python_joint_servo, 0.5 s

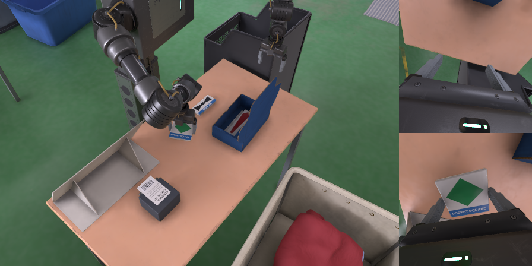R joints 77 25 -121 126 -66 -31 -105, 321 -195 75, 0 0 -100, 92 39 0, 99. L joints 99 38 -121 107 -63 -1 -114, 490 290 183, 0 0 -100, -100 2 0, 101. Torso joints 858. Base. Camera 935 -927 1252, -36 51 -78, 82 57 -1
right.servo_j([1.338, 0.438, -2.109, 2.203, -1.157, -0.536, -1.838])
right.gripper.move(0.099)
left.servo_j([1.721, 0.660, -2.119, 1.876, -1.101, -0.021, -1.982])
left.gripper.move(0.101)
torso.move(0.858)
base.move(0.000, 0.000, 0.000)

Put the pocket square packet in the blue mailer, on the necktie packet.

right.servo_j([1.436, 0.293, -2.027, 2.076, -1.189, -0.344, -1.679])
right.gripper.move(0.096)
left.servo_j([1.724, 0.661, -2.119, 1.877, -1.101, -0.020, -1.982])
torso.move(0.857)
